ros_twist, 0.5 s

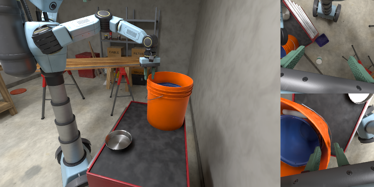R 499 -379 333, 3 -1 -100, -96 28 -3, 34. L 289 81 759, 0 0 -100, 0 100 0, 110. Camera 26 -1038 628, 47 76 -45, 86 -52 3

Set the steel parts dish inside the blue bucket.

right_twist: {linear: {x: 0.000, y: -0.001, z: -0.124}, angular: {x: 0.00, y: 0.00, z: 0.00}}
right_gripper: {position: 0.034}
left_twist: {linear: {x: 0.000, y: 0.000, z: 0.000}, angular: {x: 0.00, y: 0.00, z: 0.00}}
left_gripper: {position: 0.110}
